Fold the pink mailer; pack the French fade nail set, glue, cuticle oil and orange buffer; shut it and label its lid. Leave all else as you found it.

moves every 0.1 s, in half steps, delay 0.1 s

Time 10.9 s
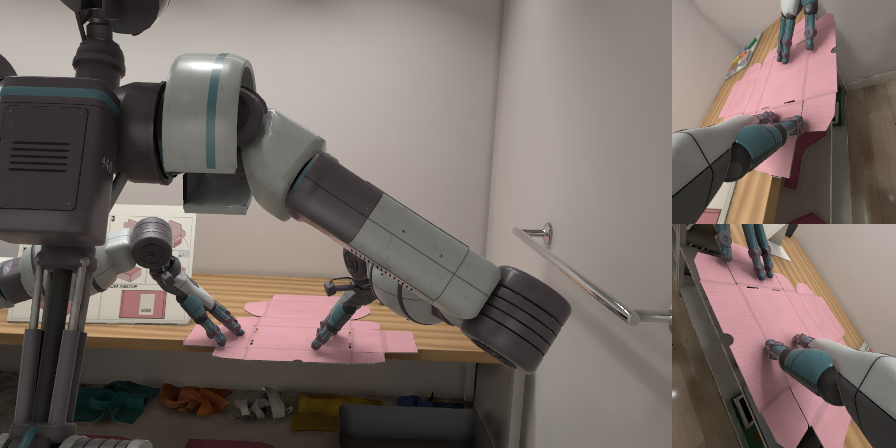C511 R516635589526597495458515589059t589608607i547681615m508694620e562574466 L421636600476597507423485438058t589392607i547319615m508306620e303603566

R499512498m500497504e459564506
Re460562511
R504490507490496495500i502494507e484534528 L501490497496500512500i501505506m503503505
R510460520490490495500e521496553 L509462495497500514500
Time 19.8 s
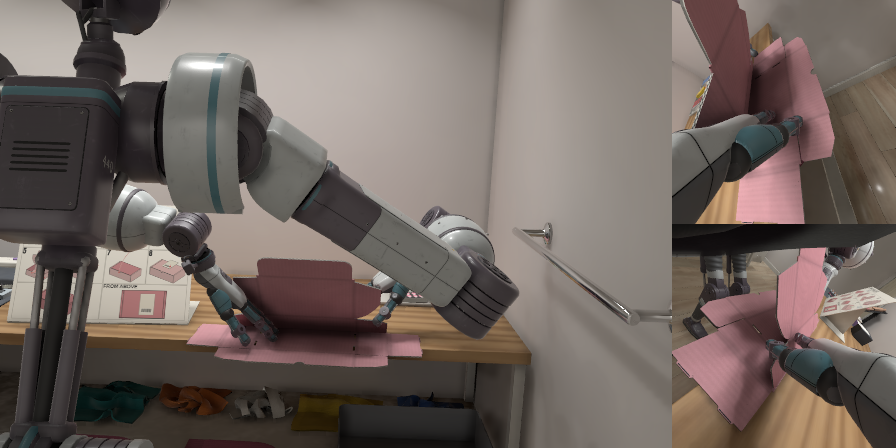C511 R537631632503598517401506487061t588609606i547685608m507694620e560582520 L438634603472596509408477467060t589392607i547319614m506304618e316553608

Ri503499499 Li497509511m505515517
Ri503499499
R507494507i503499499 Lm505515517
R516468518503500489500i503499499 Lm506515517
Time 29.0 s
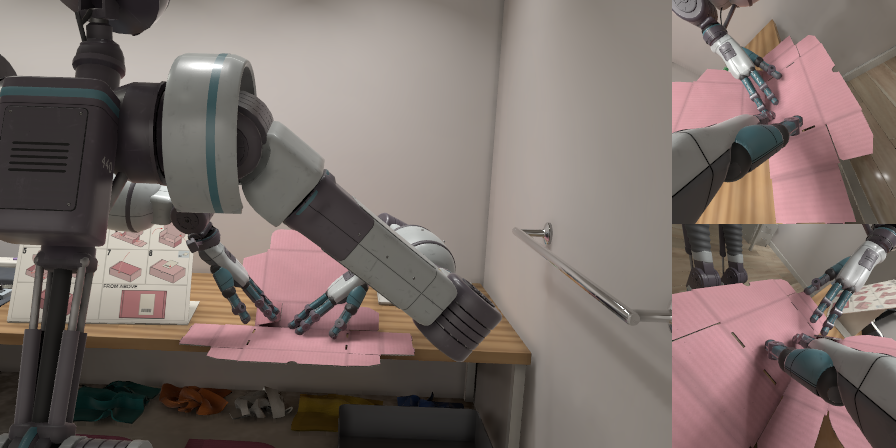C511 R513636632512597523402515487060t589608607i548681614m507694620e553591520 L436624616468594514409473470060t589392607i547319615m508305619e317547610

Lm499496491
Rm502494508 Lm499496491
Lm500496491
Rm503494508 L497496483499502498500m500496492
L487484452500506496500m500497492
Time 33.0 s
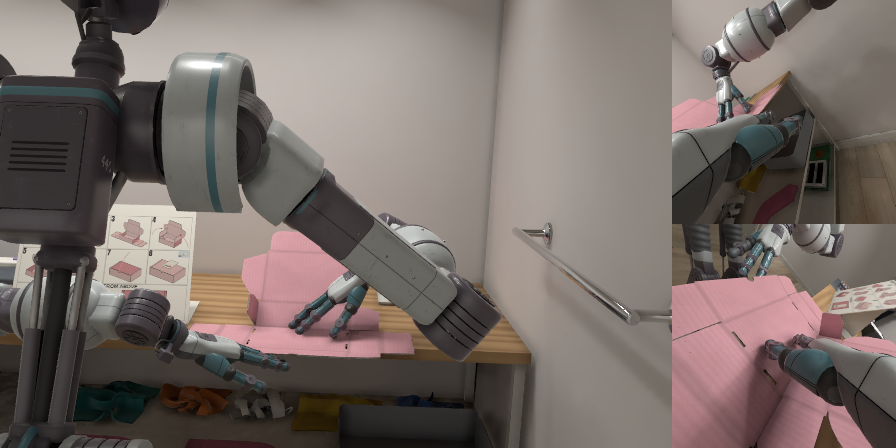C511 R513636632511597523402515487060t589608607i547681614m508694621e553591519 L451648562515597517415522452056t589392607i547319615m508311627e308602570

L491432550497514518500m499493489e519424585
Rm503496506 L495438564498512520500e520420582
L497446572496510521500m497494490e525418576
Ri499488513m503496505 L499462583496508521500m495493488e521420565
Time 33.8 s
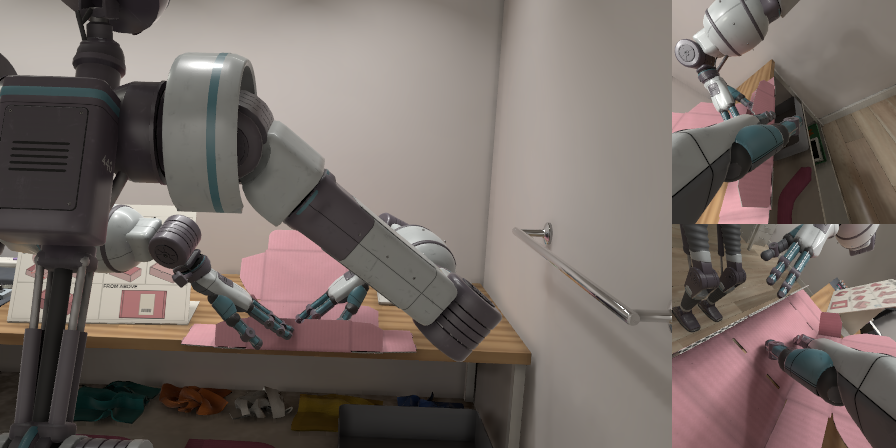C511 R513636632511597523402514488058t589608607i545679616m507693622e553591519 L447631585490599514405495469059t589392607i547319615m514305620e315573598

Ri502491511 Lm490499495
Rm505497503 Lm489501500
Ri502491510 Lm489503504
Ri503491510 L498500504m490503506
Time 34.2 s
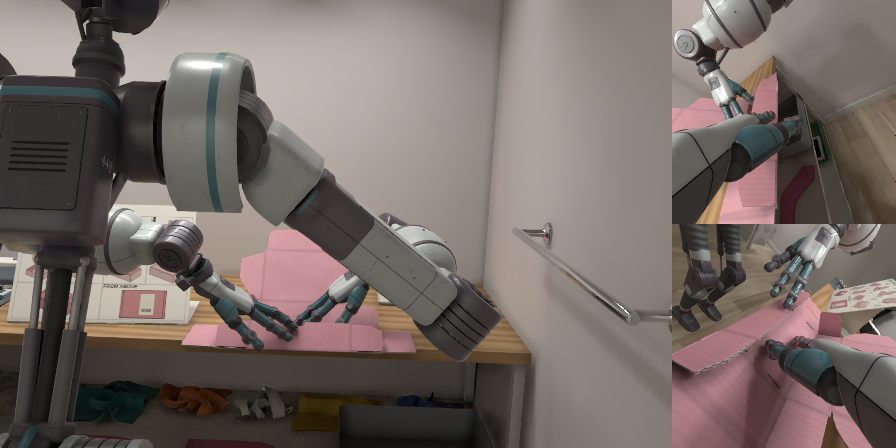C511 R514636632511597523402514489059t589608607i545680617m508693622e553591519 L447634589491599514405496469062t589392607i547319615m510300609e314573598

Ri503492508m505499501 L495482484m490504508
Ri503494506m505500499 L486464462499496503500m492505509
Ri503495505 L460468447498500504500m496505508
Ri503496504m504501498 L433484445499504505500m497505507e449486486
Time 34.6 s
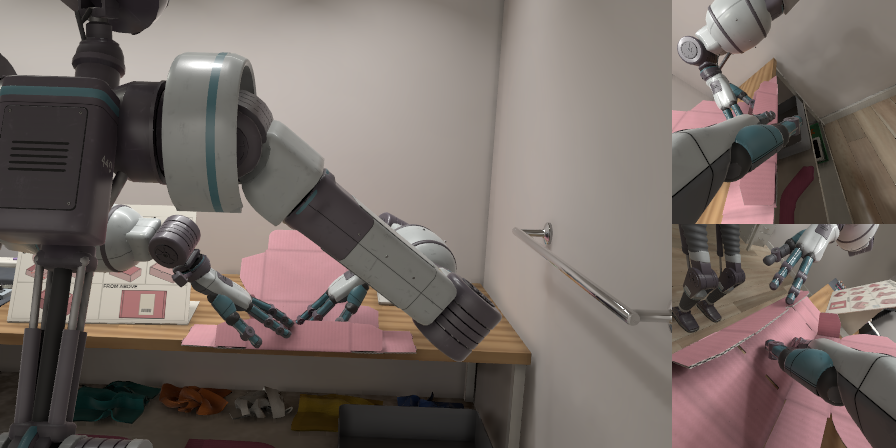C511 R513636632511597523402514489057t589608607i546678619m508692624e553591519 L446630585491599514405496469061t589392607i547319615m502303615e314573598

Ri503496503m504501497 L413502457500508507500m498504505e424476476
Ri504496502m504501497 L402510473500512507500m499502504e407466467
Ri504497501m503501496 L398514490498516508500e396454460
Rm503502495 L398518501497520507500m506499500e393444455
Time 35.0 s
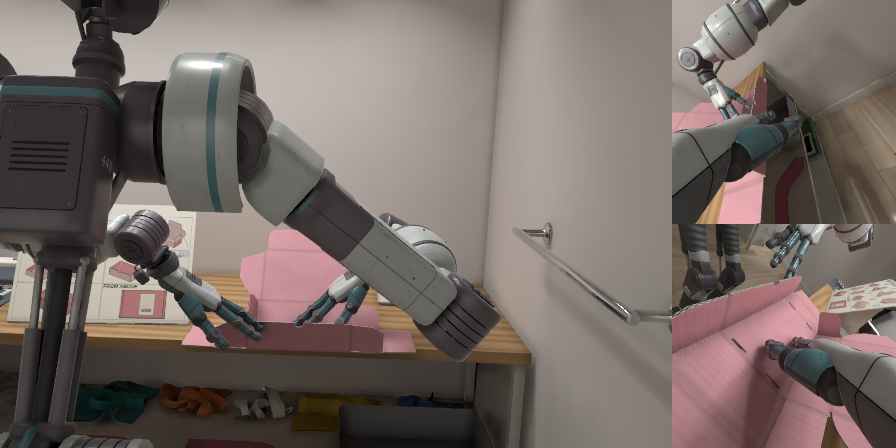C511 R513636632511597523402514489058t589608607i546679617m509693622e553591519 L429628576488598516403493475058t589392607i547319615m500308622e299568593

Ri503495504m503501496 L400516517499526505500m508499498e396428453
Ri503494507m503500499 L402516527499528505500m506499498e406420454
Ri503492509m502499501 L413512530499526505500
Ri503491511m502498503 L430512527499520505500m501499499
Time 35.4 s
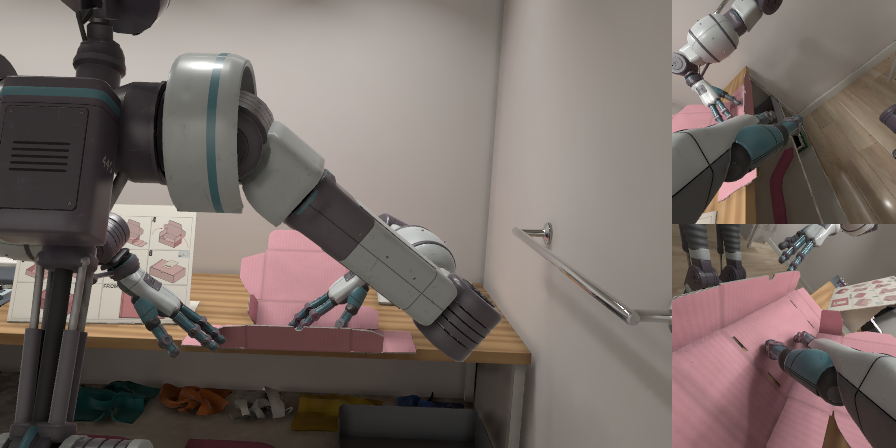C511 R514637632513596523402516489061t589608607i547682611m509696616e553591519 L408631578487597518401489493058t589392607i547319615m507307621e277555583

Rm502498504 L461508517499512503500
Ri503491512m501497505 L486504508
Rm501497506
Ri504492510
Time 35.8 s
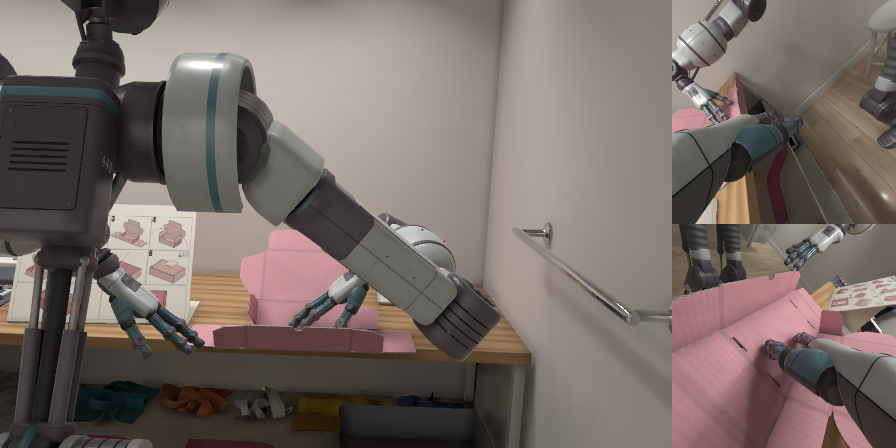C511 R514636632513596523402516489060t589608607i547681613m509696617e553591519 L399632581488597520401487503059t589392607i547319615m508306620e269547578

Ri504492510 L505502504
Rm501496505 L530502510498504501500
L554500519498508501500
Ri504492509m500496505 L553498538e551496553
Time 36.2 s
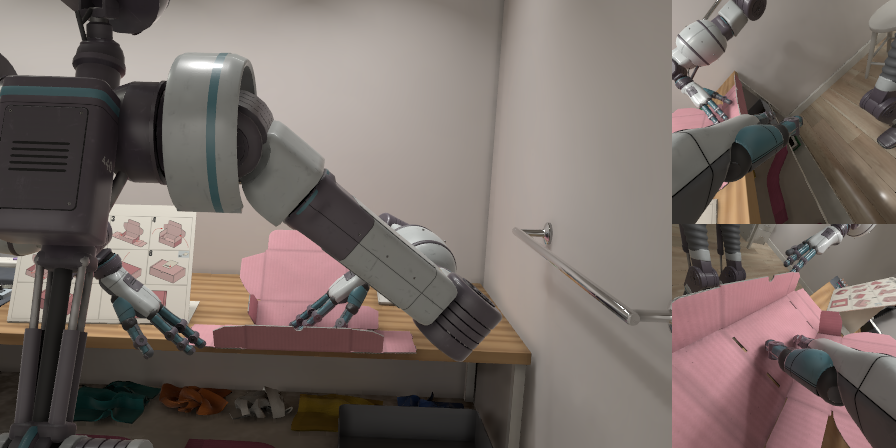C511 R514636632512597523402515489060t589608607i546681615m509695620e553591519 L401632582488597520401487504059t589392607i547319615m508306620e272547580

L537494557500504500500
L524490570
L520486572
L528488572
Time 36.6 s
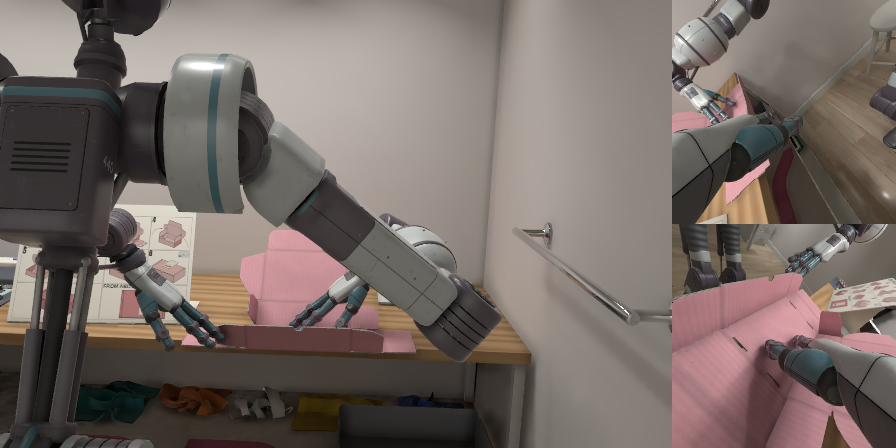C511 R514636632512597523402514489060t589608607i546681615m508695620e553591520 L409631592488597520401486508059t589392607i547319615m509306620e280545589

Ri505492508 L538492570e540482534
Rm500496505 L544496569m497500500e545486536
L549496564e548492536
L559498546e555502537
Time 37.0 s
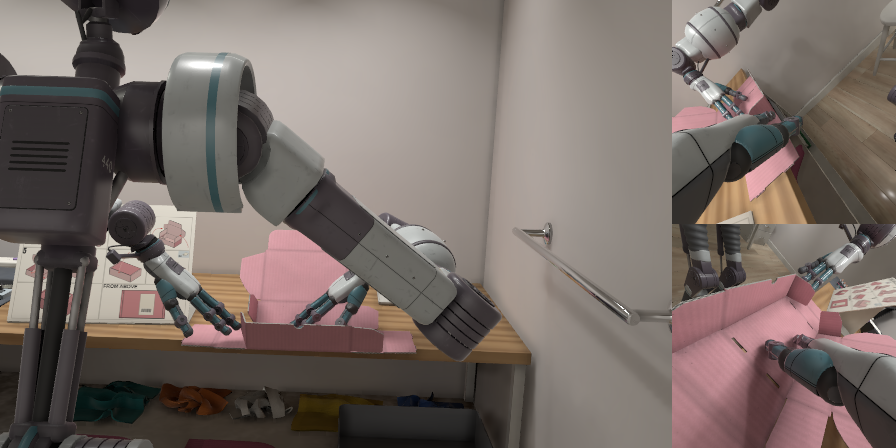C511 R514636632512597523402515489060t589608607i547681615m508695620e553591520 L416629606488597520401486508059t589392607i547319615m509306621e288541596

L569496528m498499499e561508535
L571496508m499499499e562512532
L563502492m501500500e553514526
Rm499496506 L539504490i499500499
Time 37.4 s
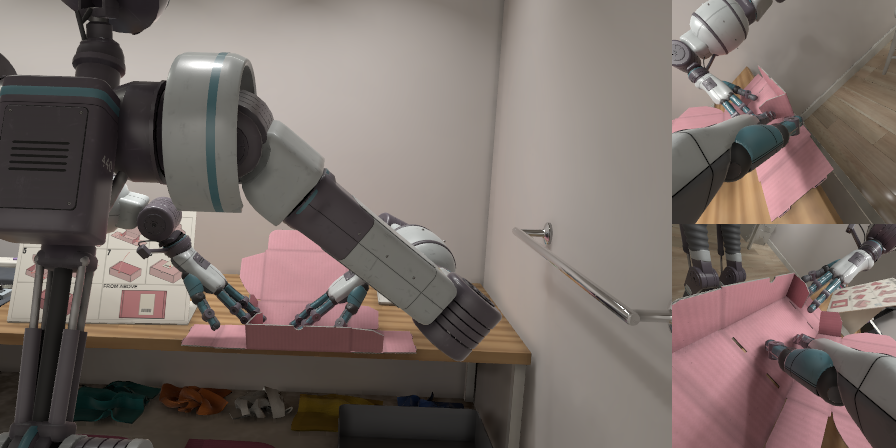C511 R514636632512597523402515489060t589608607i547680615m508694620e553591520 L430628613488597519401486508059t589392607i547320615m506305620e301542604

hold
Ri505492509
R503520498 Li500499499
hold
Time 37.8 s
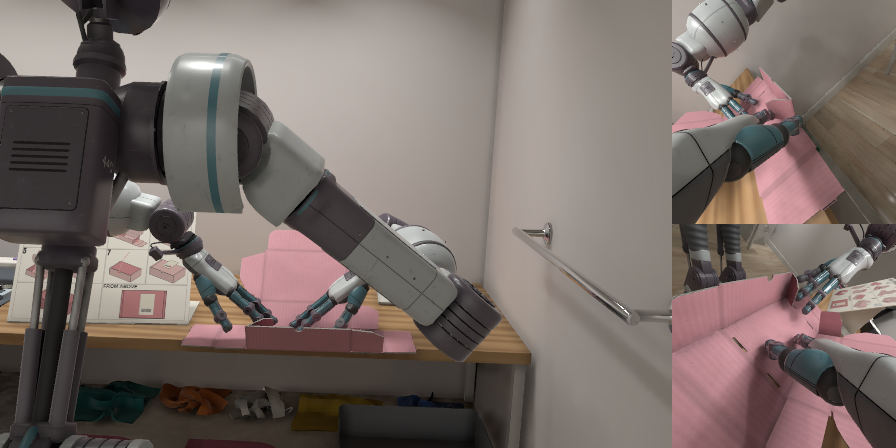C511 R514636632512597523402515489060t589608607i546681615m508694620e553591519 L434628612488597520401486507059t589392607i546320615m508306620e305543606

hold
Ri506492509m500495506 L505480520504502507500i501500500
L506460536507502515500
L508448533508496521500
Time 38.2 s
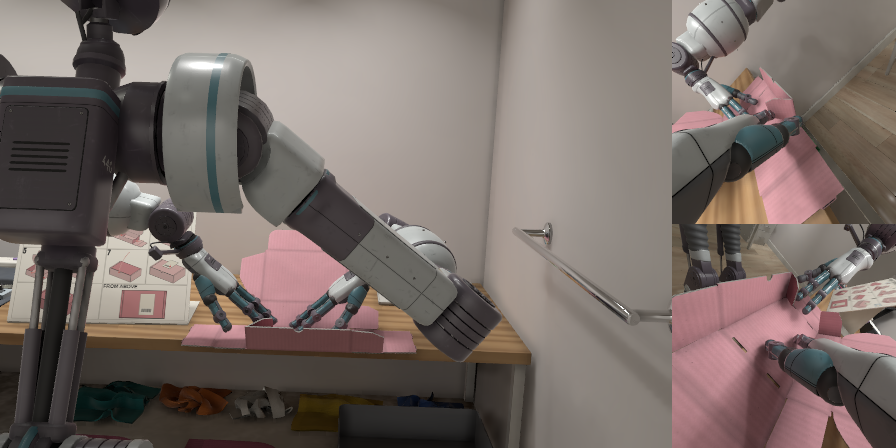C511 R514636632512597523402514489059t589608607i546680615m508694620e554591519 L434627613487597521401485508059t589392607i546320615m508306620e306542607

R505516497m499495505 L509450515506492522500
R505484497 L510450501507488519500
R509448495i506493507 L509454492507484519500e550456524
R513420494502504487500m500499502 L511458487507480519500e554456523
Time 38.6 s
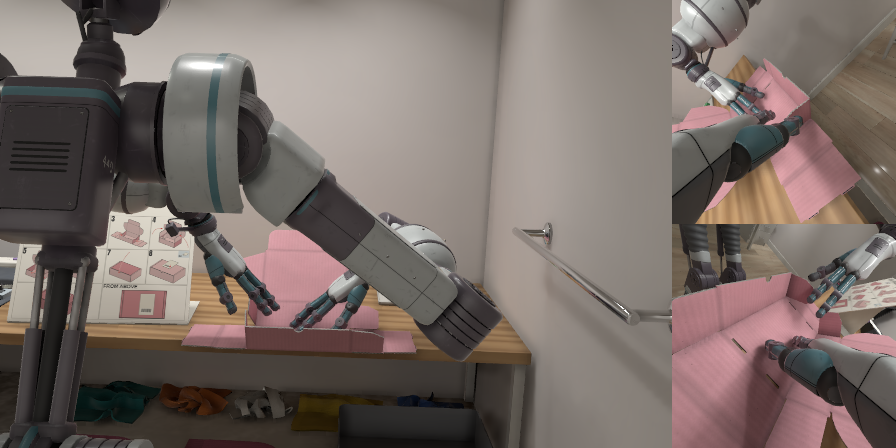C511 R514635632513597523402516489057t589608607i548678618m507691623e554591520 L435616617472593525404471502059t589392607i547320615m508306620e315532612

R515414491497510499500i498503496m500503497 L516464483506480517500e562464521
R512442488493516511500i495507493m501504496 L528482476503476517500e576480521
R506474491489522521500i495506493 L538498474502470518500
R503494493487526524500m500502498 L543508474500468519500
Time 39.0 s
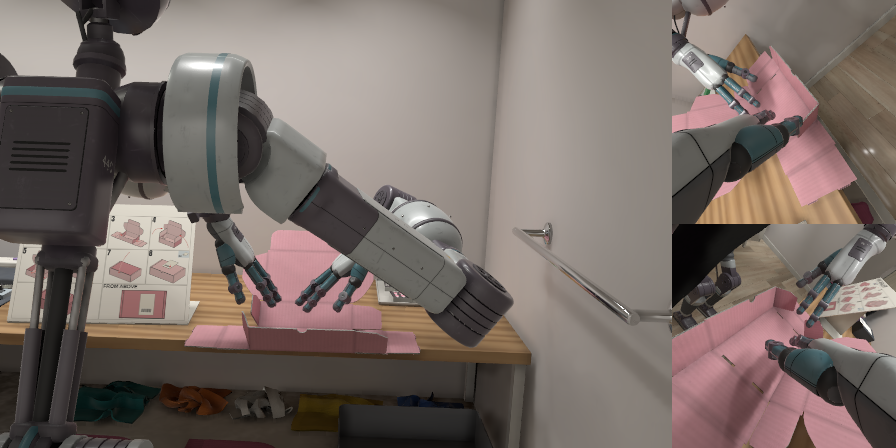C511 R516619630515597520401516495057t589608607i550677619m507693622e558585520 L438609614457587523410459486059t589392607i547320615m508306620e328525617

R506494494487526524500i499501499 L544506476502468518500
R505494492487526524500e488518484 L543508474500468516500
R502494492487526524500e485520483 L540514473500470516500
R502496492487526524500 L528538481500478512500
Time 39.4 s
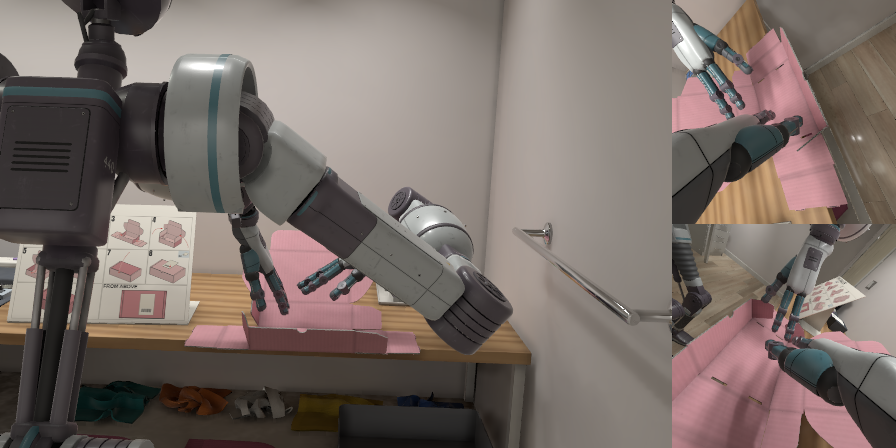C511 R517617628499600509401498513059t589608607i547679616m508694620e557588517 L446610608442581511422448465059t589392607i547320615m508306620e348526620

R505494492489526523500 L515562491501488506500
R503496493489526523500 L505564497
R502494492487526524500 L500550500
R501496490487526524500 L500528500
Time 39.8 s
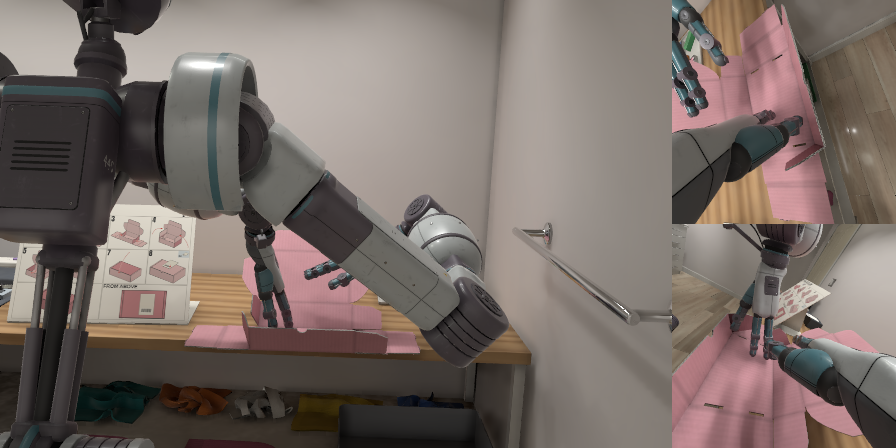C511 R517616626483598502407483533060t589608607i547680615m508694620e554592513 L450620605436577504430444457059t589392607i547320615m508306620e359533619

R504494491488526526500
R505498492488526526500 L498510501498500504500
R506498494487526524500 L498508501
R505498492489524523500 Li502501501m502500500
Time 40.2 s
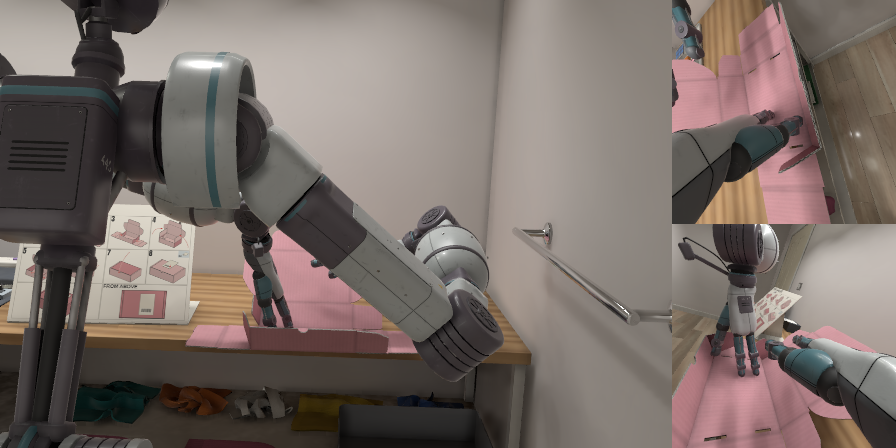C511 R516614624464593498420470552060t589608607i547680615m508694620e551596507 L450623605439579505428447456059t589392607i546319614m507306620e357535619

R504496491489524523500
R503498489487526524500 Li502501502m502500501
R504496491487526524500
R503498489487526524500 Lm502501501
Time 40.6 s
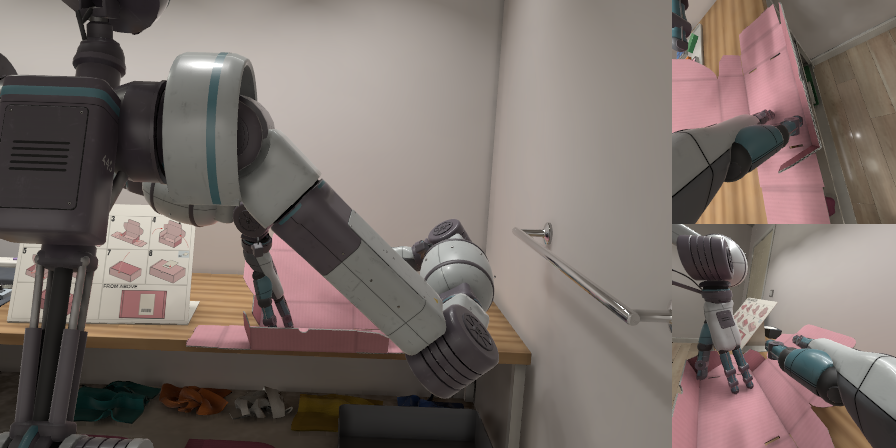C511 R516613622448585497437463569060t589608607i547680615m508694620e548600500 L450623605439579505428447456060t589392607i546319614m507305620e357535619

R504498491488526526500 Li502502502
R503498489488526526500 Lm502499499
R501498490487526524500 Lm502499499
R501496490489526523500 Lm503498497
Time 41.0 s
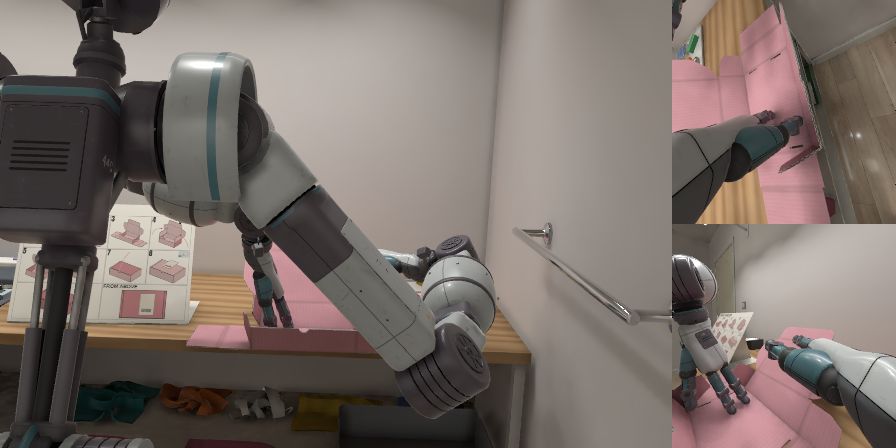C511 R516612620432574501459461582060t589608607i547680615m508694620e543605492 L451623605439579505427447456059t589392607i546319615m507307622e357535619

R503496489489526523500 Lm502500499
R502498487487526524500 Li502502503
R502498487487524524500
R500498488488524526500 Lm502501501
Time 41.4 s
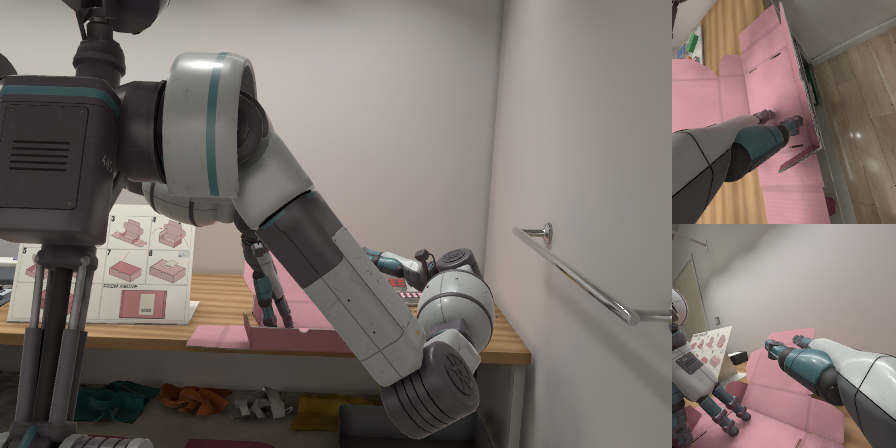C511 R516610617421561509483464592060t589608607i547680615m508694620e537609483 L451623605439579505428447456059t589392607i547319614m508305619e357535619

R500498488488526526500
R500500488487526524500
R500498488489526523500
R501498490489522521500 Lm502501502
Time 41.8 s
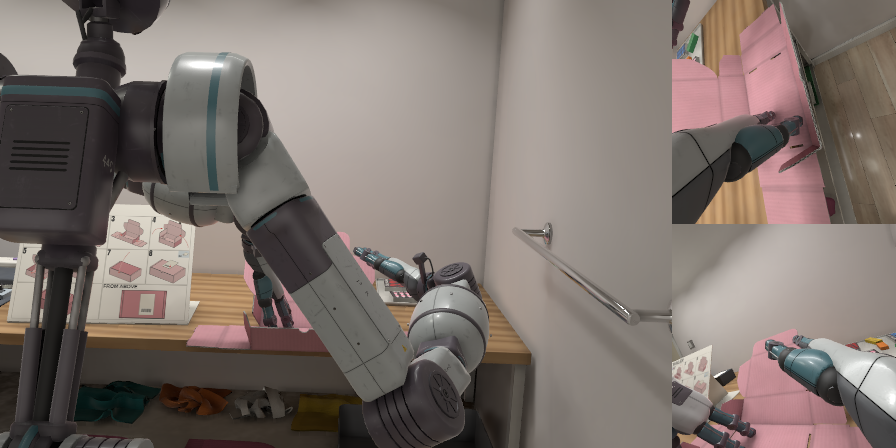C511 R516609615414547519506472596060t589608607i547680615m508694620e530613474 L451623605439579505428447456059t589392607i547319615m508306619e357535619

R499498491492518517500
R498498497495510510500
R499502498 Li501502502m502501502
hold
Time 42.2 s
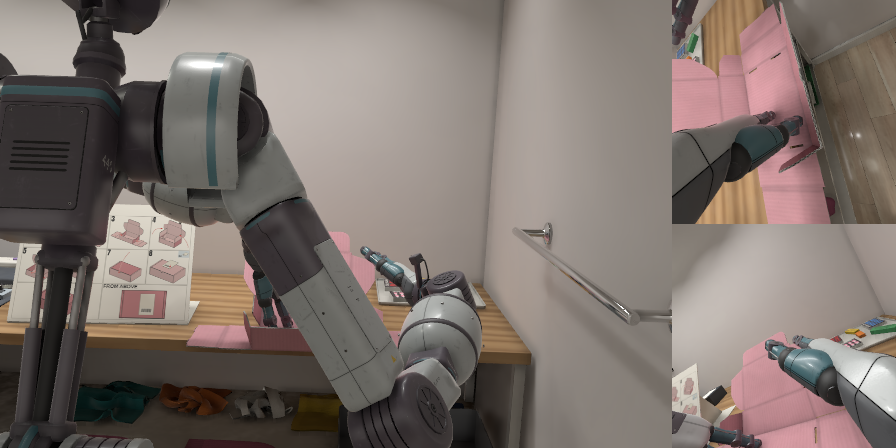C511 R516607614412538528522480595060t589608607i547680615m508694620e525614467 L451623605439579505428447456059t589392607i547319615m508306620e357535619

hold
Rt502497502i499498503m500499501 Li501503503
Rt507473518i494488514m500494507
Rt492433540i489471528m499472524
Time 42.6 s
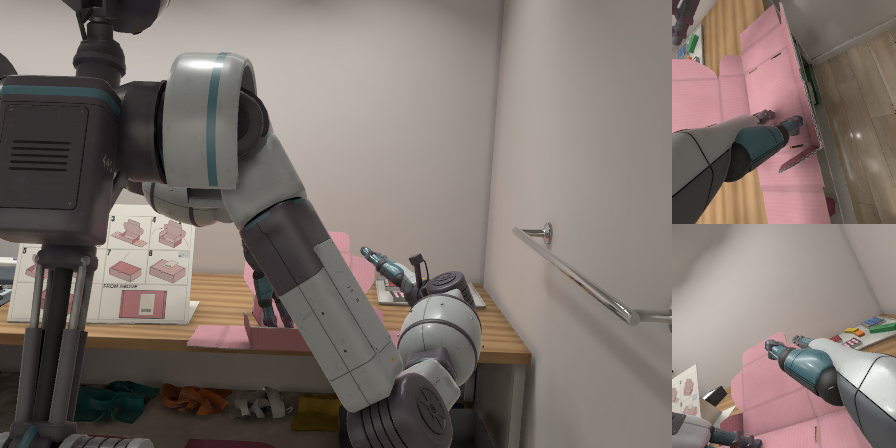C511 R516607614412538528522480595060t589607607i547680616m508694621e525614467 L451623605439579505427447456059t589392607i547319614m508306621e357535619

Rt452401543i486461530m498455527
Rt435410526i489463522m498453521 Lm501501501
Rt447449507i494477511m499470509 Li501503504
Rt476474496i498490504m500483502
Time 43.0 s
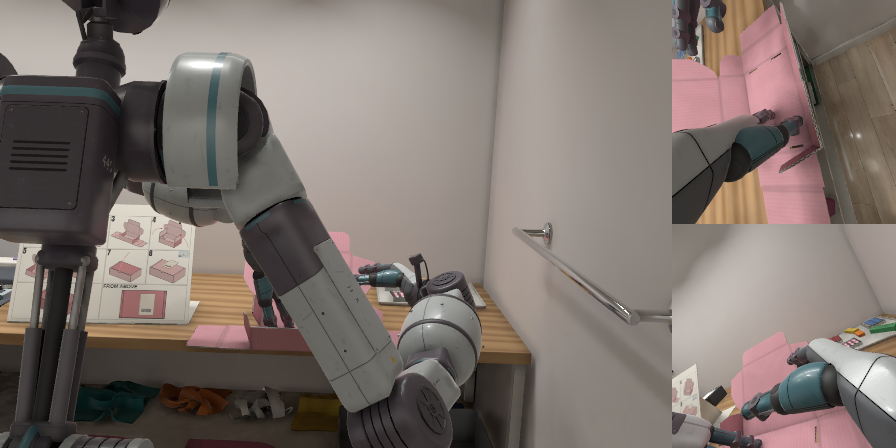C511 R516608614412538528522480595112t552512656i532640649m506648652e525614467 L451623605439579505427447456059t589392607i547319614m508306621e357535619

Rt492488497
Rt492493498m500496500 Lm501501501
hold
hold
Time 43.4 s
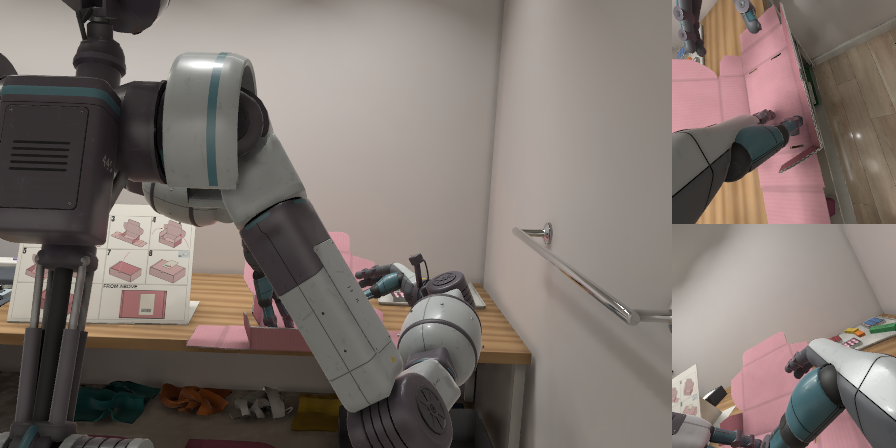C511 R516608614412538528522480595119t526486652i530630653m506631654e525614467 L451623605439579505427447456059t589392607i547320614m508306621e357535619

R521516527497502499500t499503501i500493501m500497500
R541530555493504500500t500506501i500489501m500493500
R554540573488504500500t500509501i500488501m500490500
R556546573487504501500t500510500i500494500m500489500 Li501503504
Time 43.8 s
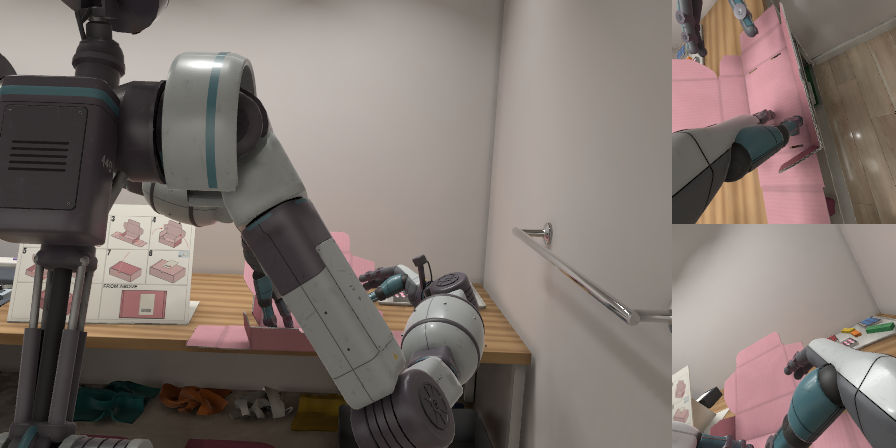C511 R519610619412538528523482596116t522489653i530623654m506627654e527614473 L451623605439579505428447456059t589392607i547319614m508306620e357535619

R545564562485500498500t499506500i500495500m500490500
R527578544482494497500t499506500i500496500m500495500
R501566525485484498500t500505500m500499500
R480540513489472497500t501516501i500491501m500496500 Lm501500501
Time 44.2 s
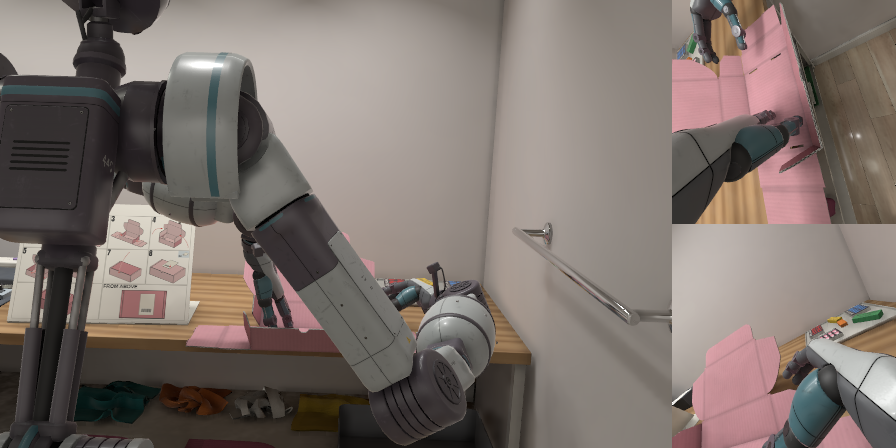C511 R528623631412541523521493597096t521499653i530614654m506615654e534612487 L451623605439579505427447456059t589392607i547320615m508306620e357535619

R467518508494466494500t500502500i500499500m500499500
R466506509499464494500i500502500m500499500
R465504507499464494500 Li500502503
R467500504500466496500
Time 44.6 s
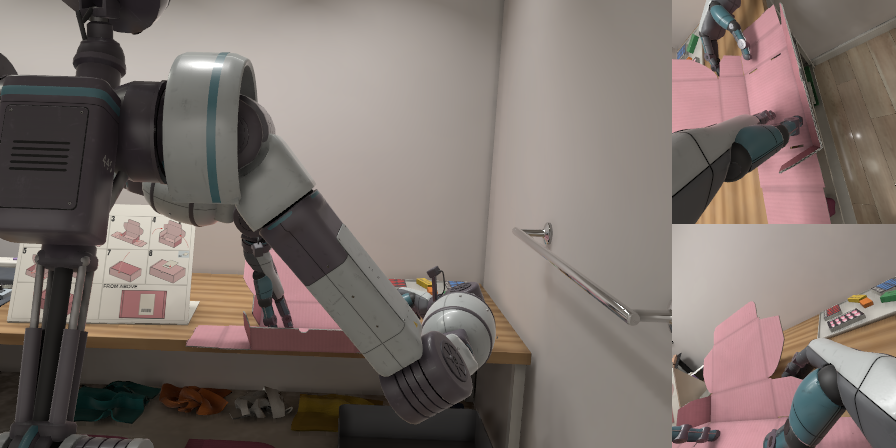C511 R523629633410544500499497600087t521505653i530611655m506613654e538609499 L451623605439579505427447456059t589392607i547320615m508306621e357535619

R474496481505474497500
R483496457511486498500
R493494446516494500500
R496494451522498501500 Li501502502
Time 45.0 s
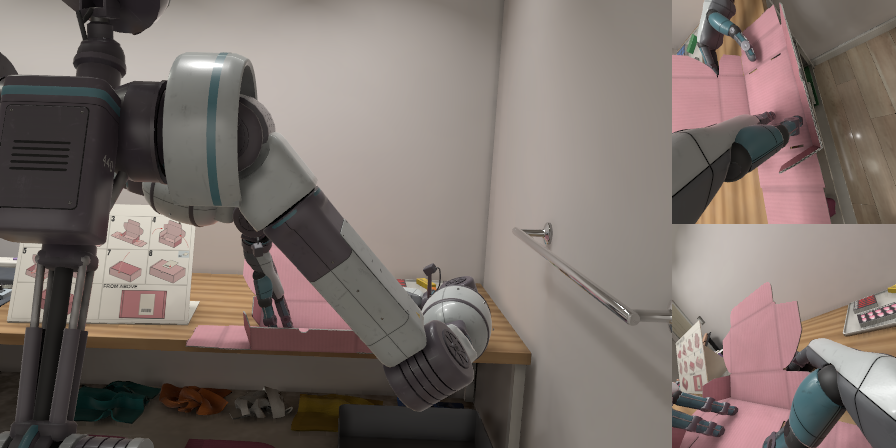C511 R517629628413547485480494598090t521503653i529613655m506613654e540608503 L451623605439579505427447456059t589392607i547320616m508306621e357535619

R497500469524500502500
R498508485526502500500i501499500 Li501501501
R497514495528504499500i501498500
R497516499528504497500 Li501499499m501500499
